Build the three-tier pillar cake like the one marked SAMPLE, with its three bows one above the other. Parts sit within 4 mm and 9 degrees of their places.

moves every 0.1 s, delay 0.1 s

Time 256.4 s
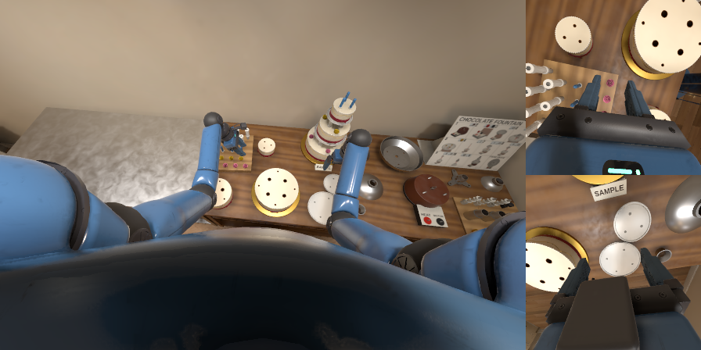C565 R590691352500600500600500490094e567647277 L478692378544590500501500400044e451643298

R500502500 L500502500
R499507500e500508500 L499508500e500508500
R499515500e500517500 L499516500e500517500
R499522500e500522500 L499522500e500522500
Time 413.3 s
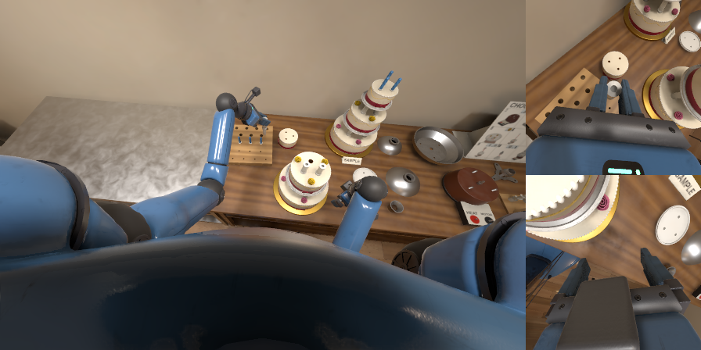C565 R587676313510597523579478557094e552651232 L510654393562572532546500411023e460641301

L530470469500504500500
L530470468500504499500
L530470468500504499500
L529471469500504500500
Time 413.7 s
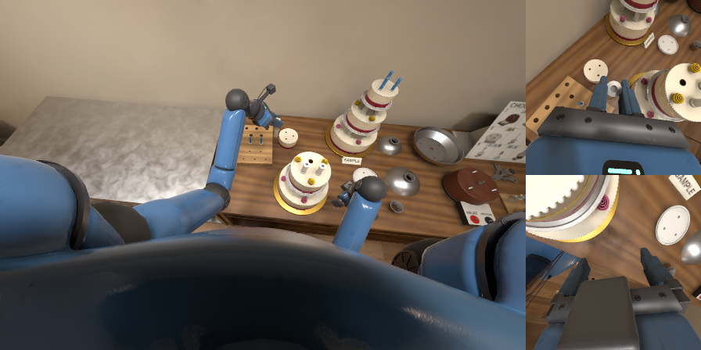C565 R587676313510597523579478557094e552651232 L521642381564571529541500409023e463642298

L531474468499504500500
L533479466499504500500
L534485464500504500500
L535491462500505499500
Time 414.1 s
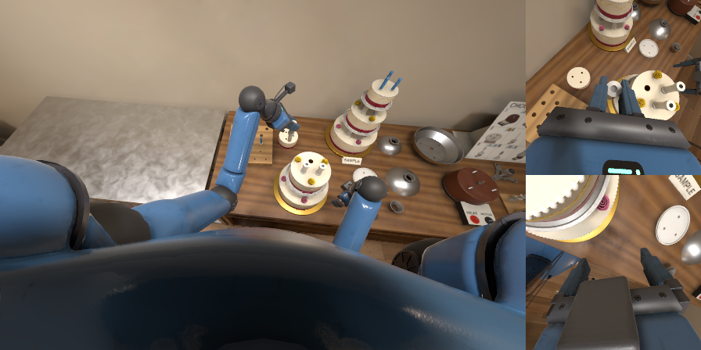C565 R587676313510597523579478557094e552651232 L537631365565572525536500407023e472641296

L535496461500505499500
L533500463500504499500
L525507473500503499500
L516512483
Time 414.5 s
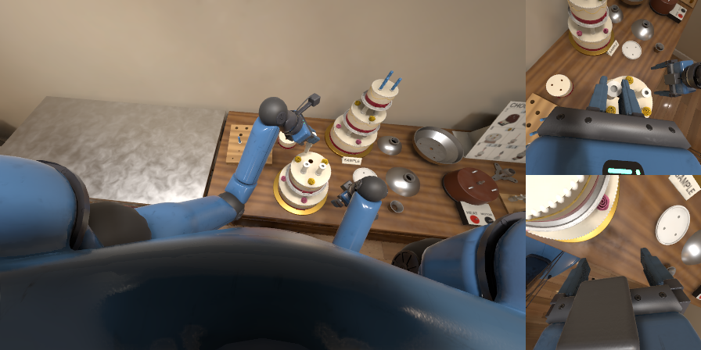C565 R587676313510597523579478557094e552652232 L552629349567571521530500404023e476643290

L507509492500501500500
hold
hold
hold
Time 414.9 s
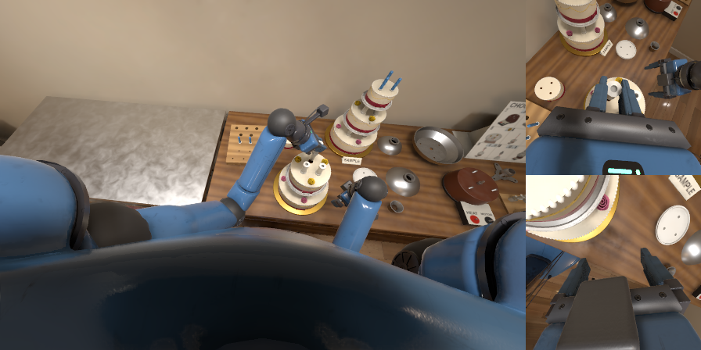C565 R587676313510597523579478557094e552651232 L555633346568571520528500404023e476644288

hold
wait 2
L499503499
L499506498500501500500
L500509498
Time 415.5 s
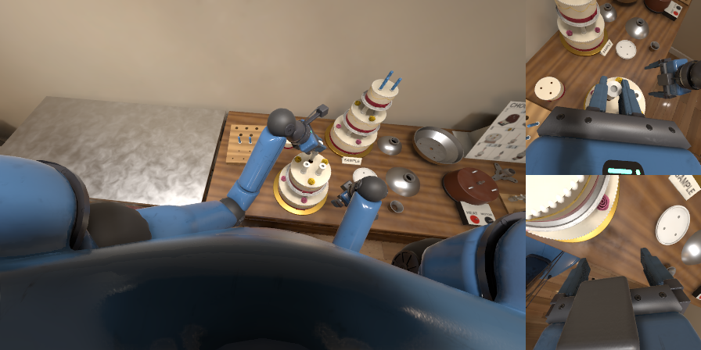C565 R587676313510597523579478557094e552651232 L554634345568571520528500404023e476644287

L500510499
L500507500
hold
hold
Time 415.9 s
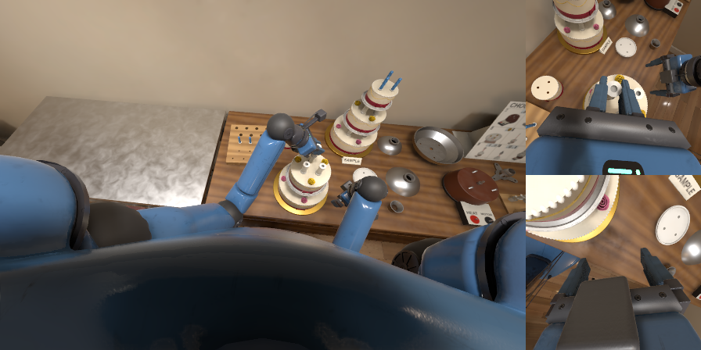C565 R587676313510597523579478557094e552651232 L554637345568571519527500404023e474645286

hold
L499508500
L499516499
L499519499
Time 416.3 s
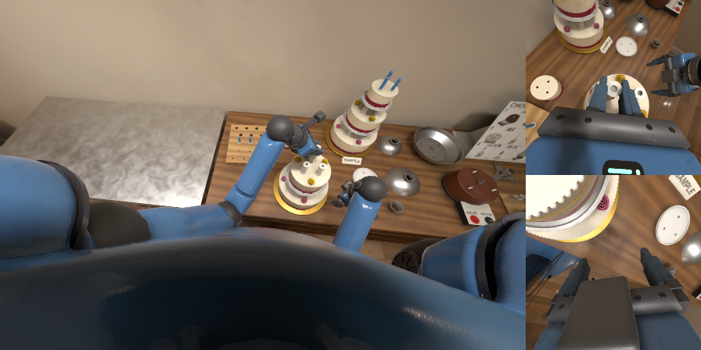C565 R587676313510597523579478557094e552651232 L554641345568571519528500404023e473646284

L500517500
L500515500
L500512500500500500520
L500507500
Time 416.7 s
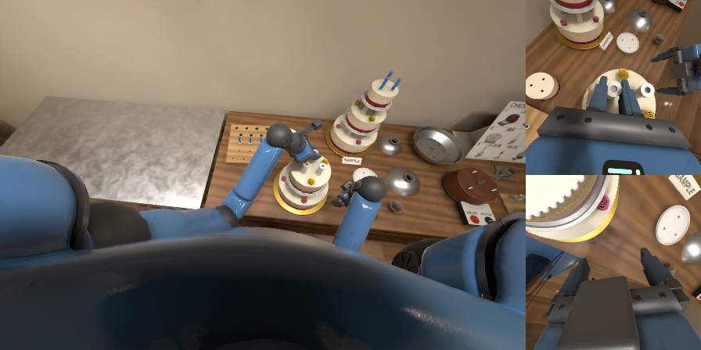C565 R587676313510597523579478557094e552651232 L554647345568571519527500404023e471647281

hold
hold
hold
hold
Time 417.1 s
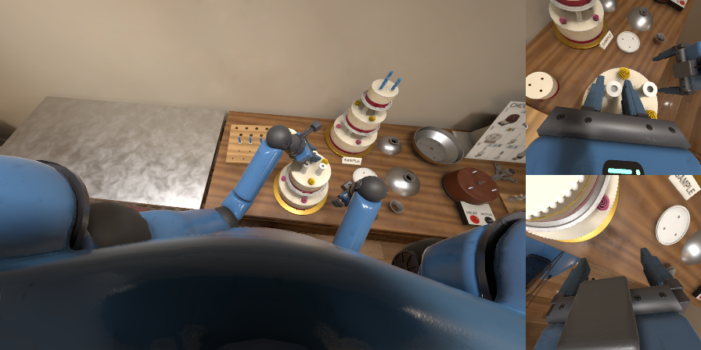C565 R587676313510597523579478557094e552651232 L554648345568571519527500404040e471647281

L499498500
L496490500499500500500
L492482501498501500500
L487482503496502501500
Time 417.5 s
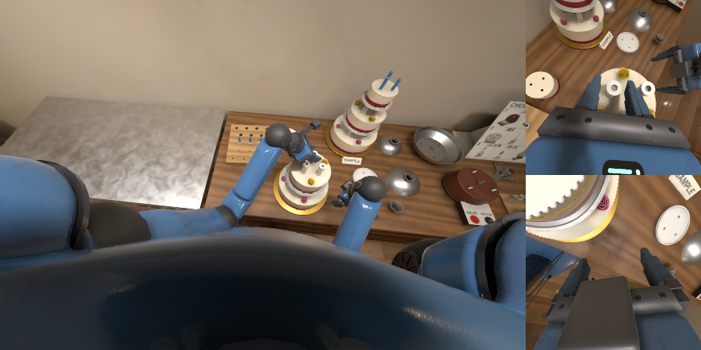C565 R587676313510597523579478557094e552652232 L552644345568571518527498404043e471647283

L483486504494502502500
L479493504493502502500
L476500504493502502500
L474503505493503502500
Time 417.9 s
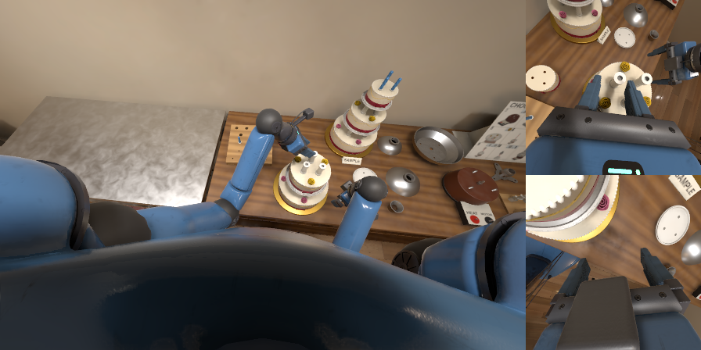C565 R587676313510597523579478557094e552651232 L543641347567574509524490403043e470645288

L474504503493503502500
L476507498495502503500
L478511492497501504500
L480513488499500504500
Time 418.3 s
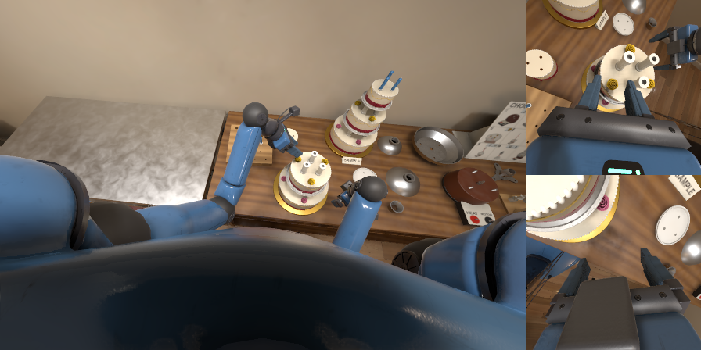C565 R587676313510597523579478557094e552651232 L533644346564577501522483404043e466646288

L481513486500500504500
L481513485500500504500
L481514486500500504500
L481514487500500504500
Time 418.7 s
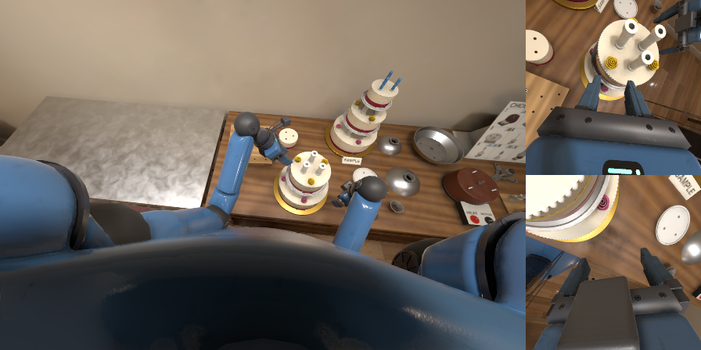C565 R587676313510597523579478557094e552652232 L524650340559581501523484404043e462649281

L481513486500500504500
L481513486500500504500
L481513486501500505500
L481513486501500505500
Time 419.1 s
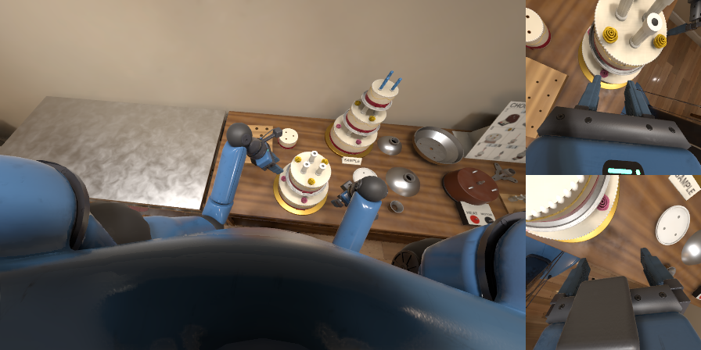C565 R587676313510597523579478557094e552651232 L516656334554584502524487404043e458651273

L481514486500500504500
L481514486500500504500
L480513486500500504500
L480513486500500504500
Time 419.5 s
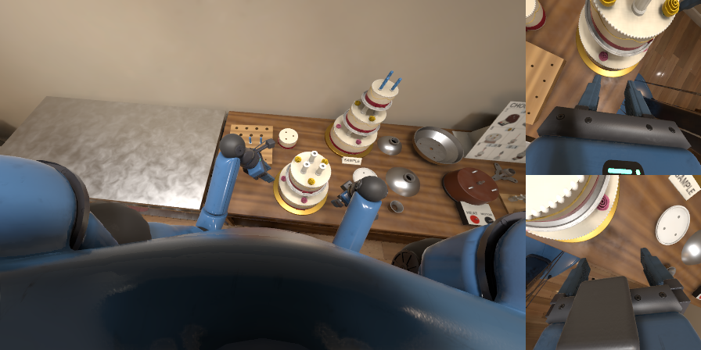C565 R587676313510597523579478557094e552651232 L507662328549587502525488404043e453652264

L481513486500500505500
L481513486500500506500
L480513486500500507500
L480513486500500507500
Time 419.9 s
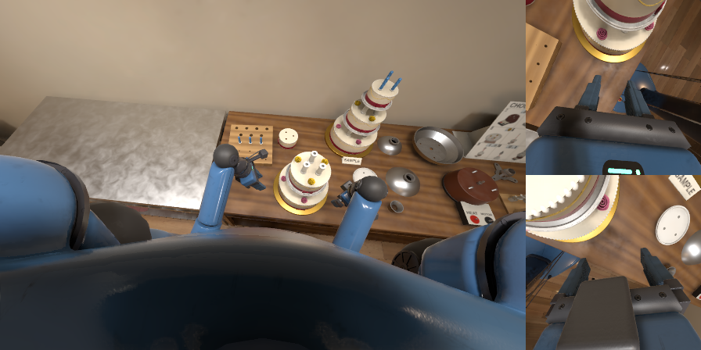C565 R587676313510597523579478557094e552651232 L500667322542591502525490404043e451653257

L480513486499500507500
L480513486499500507500
L480513486500500507500
L480513485500500507500
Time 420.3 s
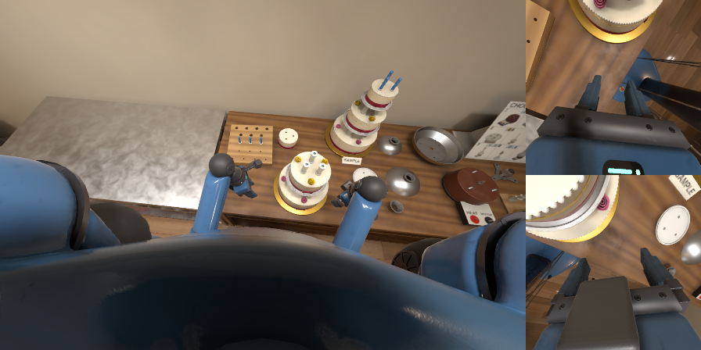C565 R587676313510597523579478557094e552651232 L491673316533595501526492404043e448652249

L480513485500500507500
L480513486500500507500
L480513486499500507500
L480513486499500507500
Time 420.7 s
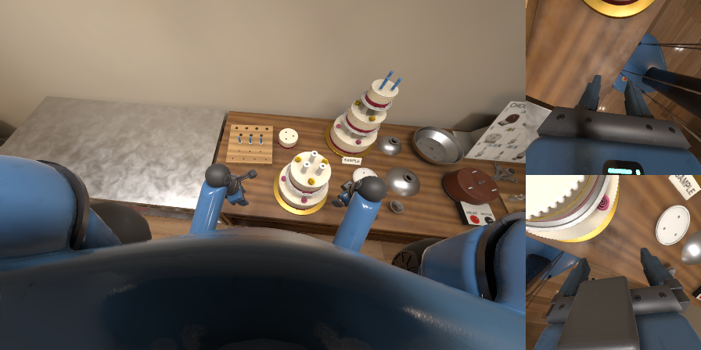C565 R587676313510597523579478557094e552652232 L481679309521598501527495404043e444651238

L480512486500500507500
L480512486500500507500
L480513486500500507500
L480513485500500507500
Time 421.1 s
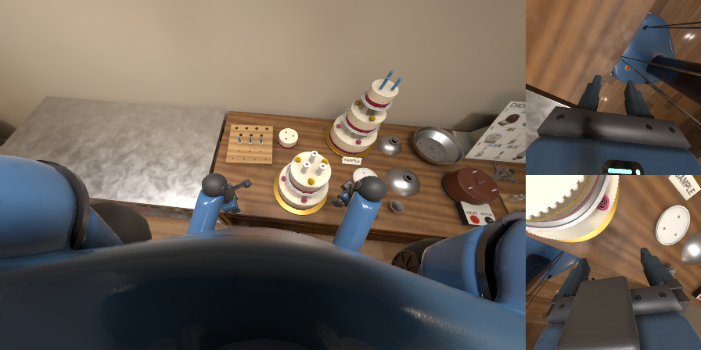C565 R587676313510597523579478557094e552651232 L472685302511599500527497404043e442648229

L480512486500500507500
L481511487499500507500
L484510488499500506500
L491506493500500504500
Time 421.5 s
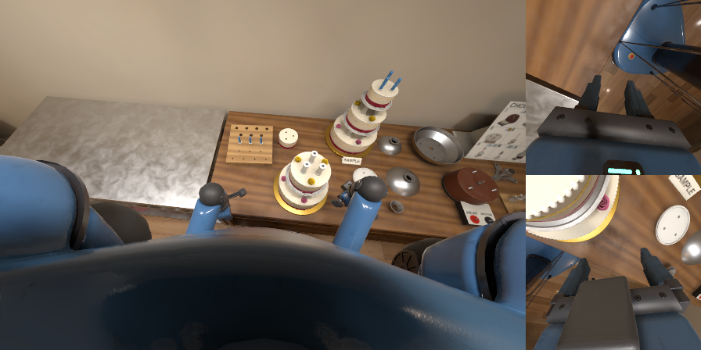C565 R587676313510597523579478557094e552651232 L464690297501600499528499404043e440645222

L497502498
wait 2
B500499500
B500495500
B500489500
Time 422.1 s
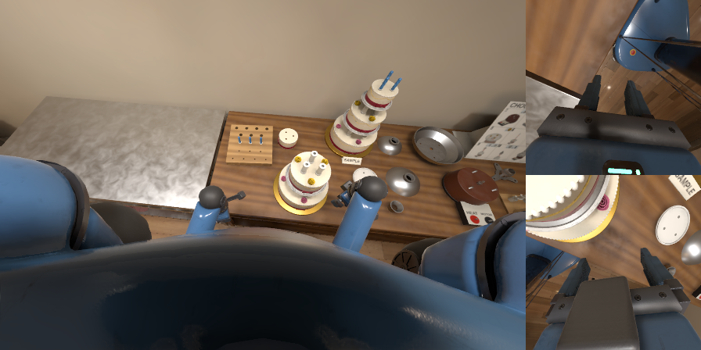C565 R587676313510597523579478557094e552651232 L463691296500600500528500404043e439645221

B500483500
B500477500
B500471500
B500466500
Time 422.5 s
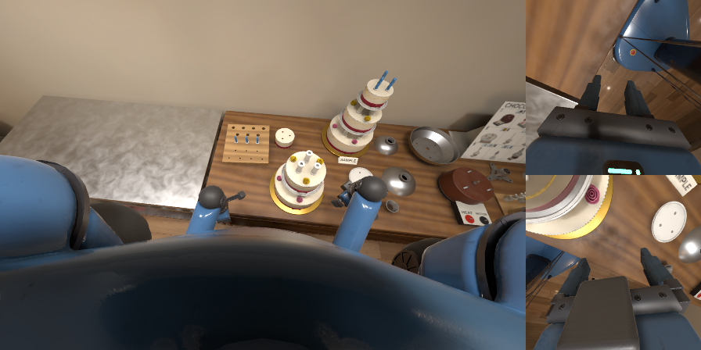C565 R587676313511597523579478557094e555651232 L464691296500600500528500404043e442645221

B500462500
B500458500
B500454500
B500451500
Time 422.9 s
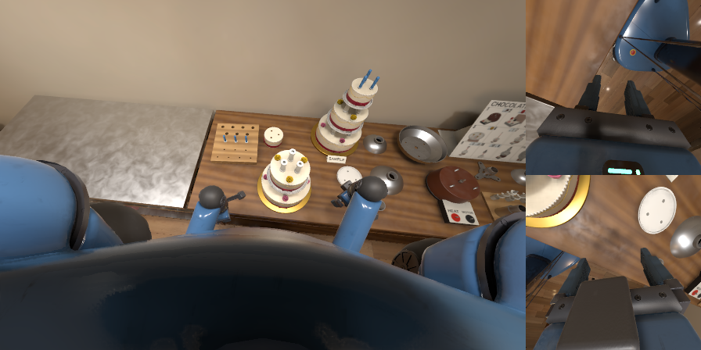C565 R587676313511597523579478557094e555651232 L464691296500600500528500404043e442645221

B500448501
B500445501
B500443500
B500442500
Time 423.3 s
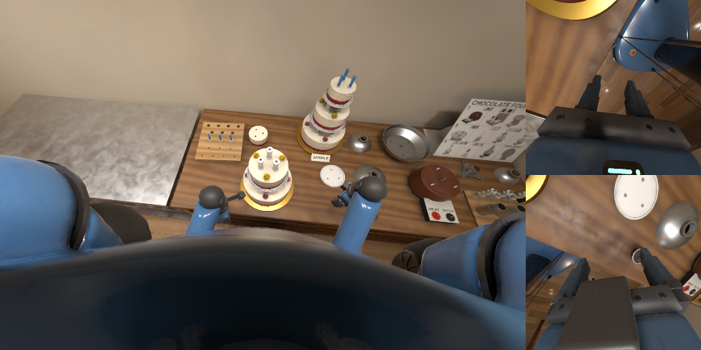C565 R587676313511597523579478557094e552651232 L464691296500600500528500404043e439645221

B500441500
B500441500
B500442500
B500442500
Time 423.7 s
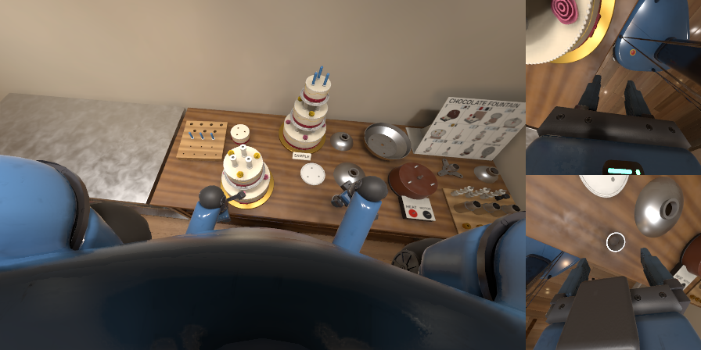C565 R587676313510597523579478557094e555651232 L463690296500600500528500404043e442645221

B500444500
B500446500
B500449500
B500452500
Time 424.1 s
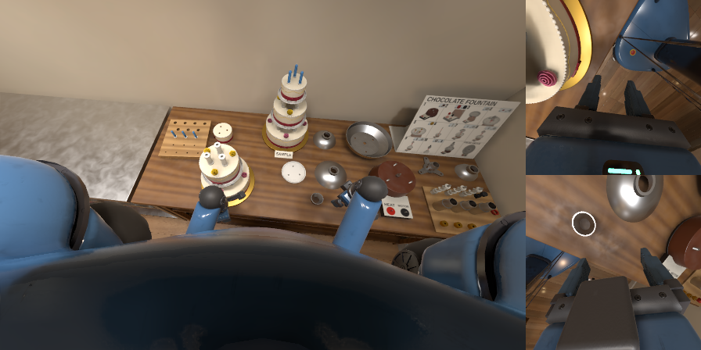C565 R586677313510597523579478557094e554652232 L463690296500600500528500404043e441645221

B500456500
B500460500
B501464500
B501469501
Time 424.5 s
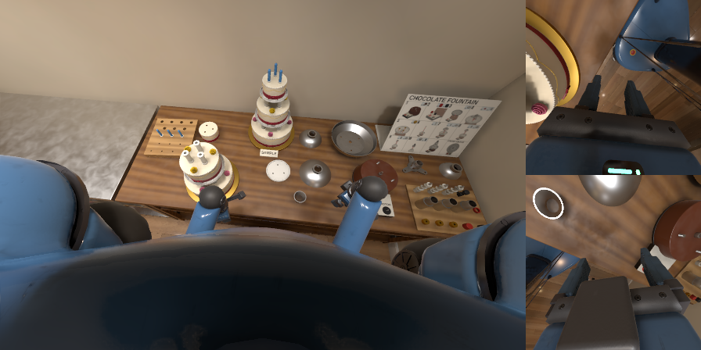C565 R586677313510597523579478557094e554652232 L463690296500600500528500404043e441645221

B500475501
B499480500
B500485499
B500491500
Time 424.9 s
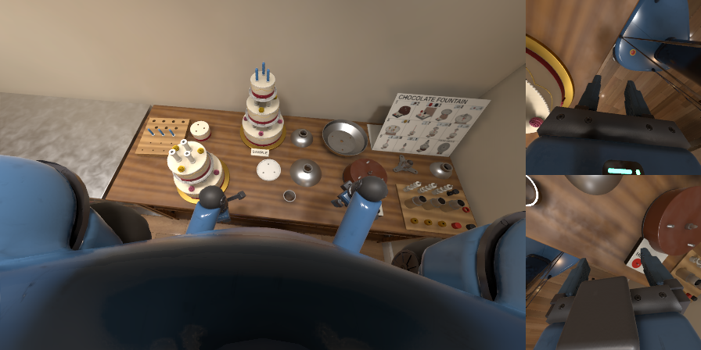C565 R586677313510597523579478557094e551651232 L463690296500600500528500404043e438645221

hold
hold
R497500502
R489502509498500501500
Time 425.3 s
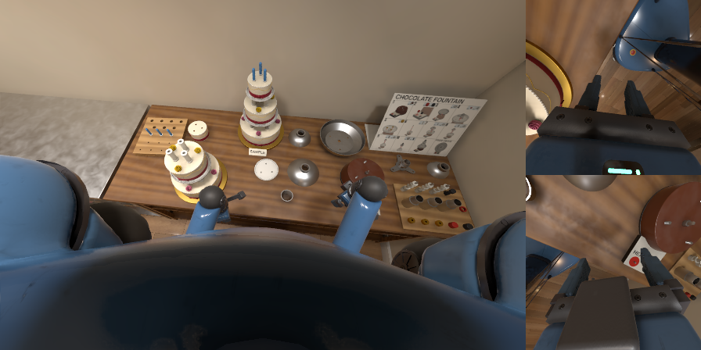C565 R587676313510597523579478557094e552652232 L463690296500600500528500404043e439645221

R480505518497499502460
R471507527495499504460
R464509533494499505460
R460509535494499505500
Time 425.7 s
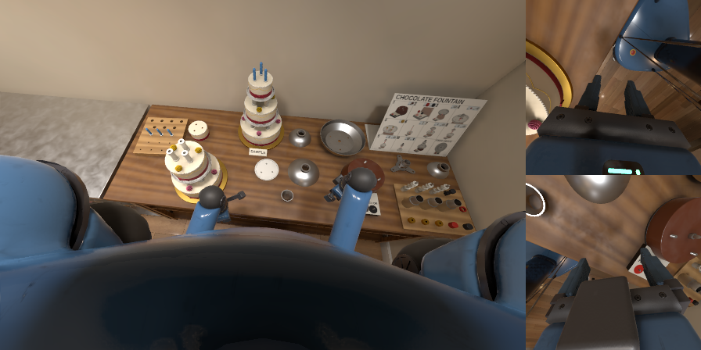C565 R576679323506598518579484559094e557653243 L463690296500600500528500404043e439645221

R458509535494499505500
R459508535494499505460
R460509535494499505462
R460509535494499505500
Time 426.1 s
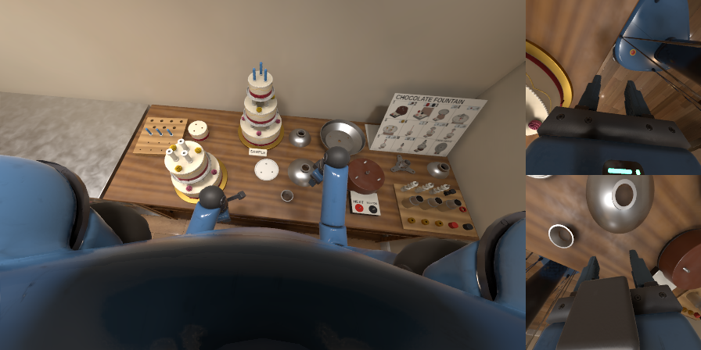C565 R561683336501600509579494561050e558652256 L464690296500600500528500404043e439645221

R460509535494499505500
R461508535494499505500
R460508535494499505500
R460509536495499505500
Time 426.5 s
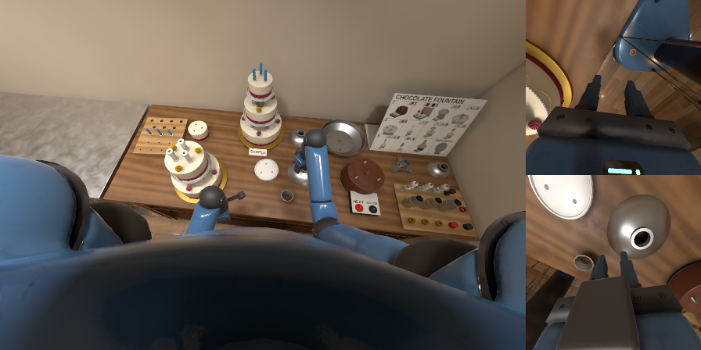C565 R541687353493600498578506562026e553646279 L463690296500600500528500404043e439645221

R461510535495500505500
R462514533495500506500
R466519531495499505500
R478524521497499503500
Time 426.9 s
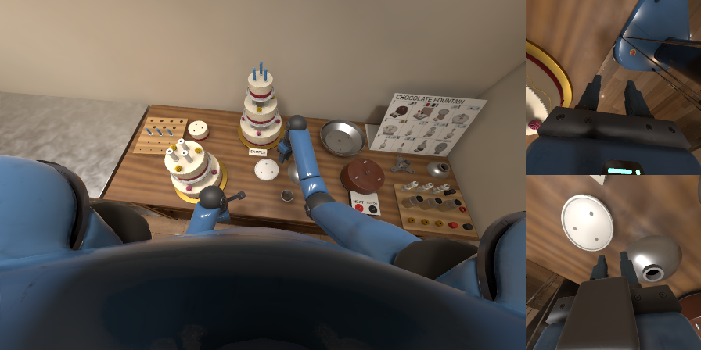C565 R524693367486598489577517562026e547636298 L463690296500600500528500404043e439645221

R489523511499500502500
R497515504
hold
hold
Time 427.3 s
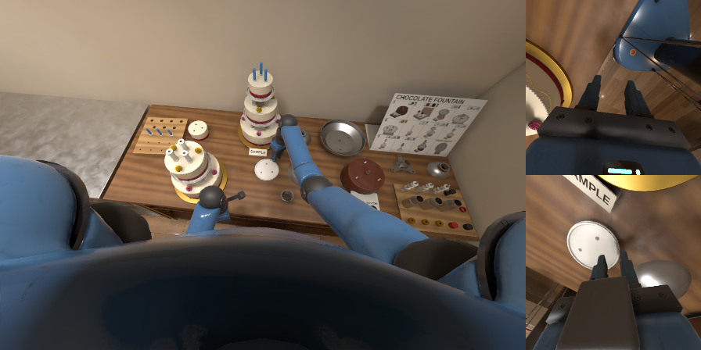C565 R519701372485598486576521562026e545632302 L464691296500600500528500404043e439645221

R500500500
hold
hold
hold
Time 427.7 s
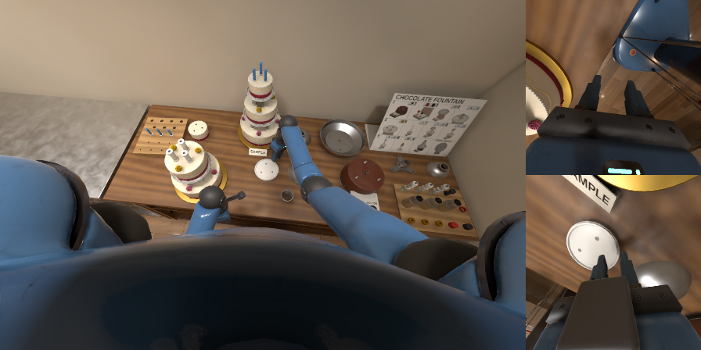C565 R519701372484598487576520562026e545632302 L463691296500600500528500404043e439645221

hold
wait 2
R501500499
R502500499
hold
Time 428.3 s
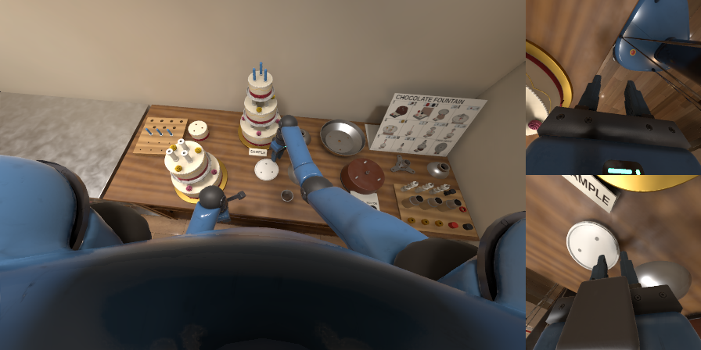C565 R519701372484598487576520562026e546633302 L463690296500600500528500404043e439645221

hold
hold
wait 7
L501500499
hold
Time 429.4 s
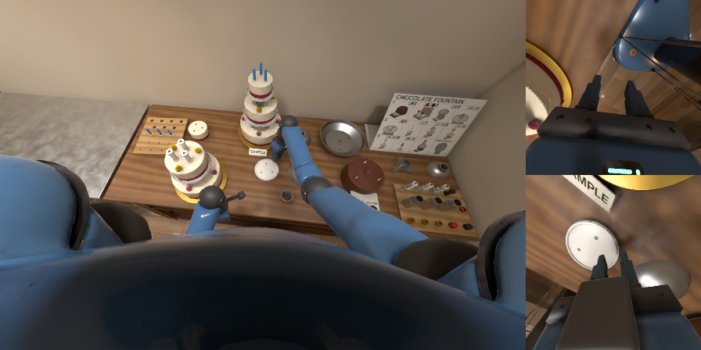C565 R519701372484598487576520562026e546633302 L463690296500600500528500404043e439645221

hold
hold
R499507500
R499516499
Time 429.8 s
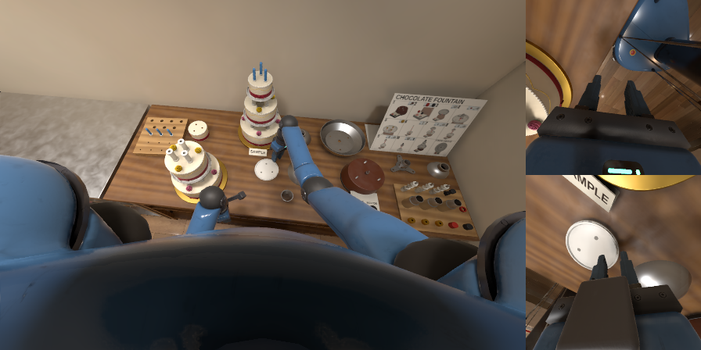C565 R519701372484598487576520562026e546633302 L464691296500600500528500404043e439645221

R499521499
R499521500
R500516500
R500510500
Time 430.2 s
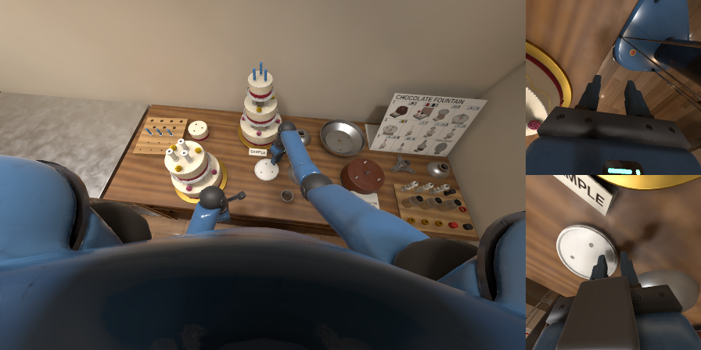C565 R519711371484598487576521562026e545630304 L464691296500600500528500404043e439645221

R500505500
R500502500
R500501500
hold
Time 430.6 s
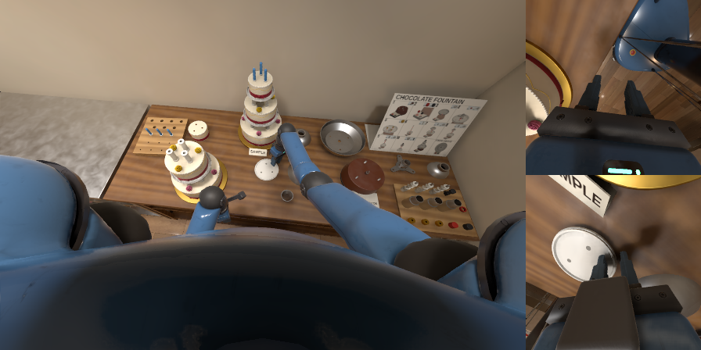C565 R519712372484598487576520562026e545630305 L464691296500600500528500404043e439645221

hold
R500500500500500500474
hold
hold
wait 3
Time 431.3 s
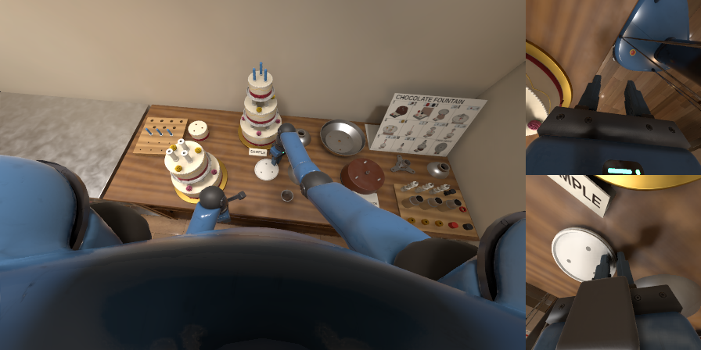C565 R519712372484598487576520562007e545630305 L464691296500600500528500404043e439645221

hold
hold
R499489499
R496477500
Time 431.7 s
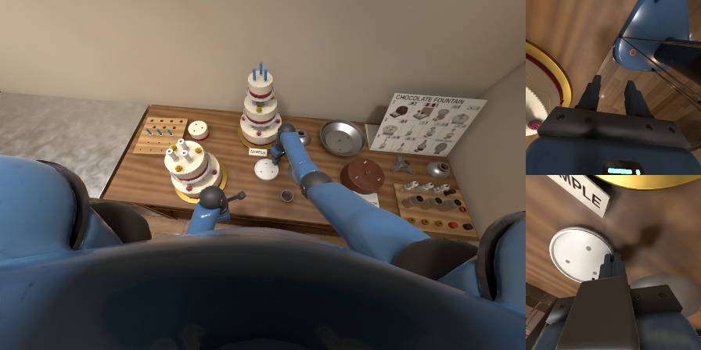C565 R519712372484598487576520562005e545630305 L464691296500600500528500404043e439645221

R488467504
R480460506499501501500
R475457508
R474457508500501500500
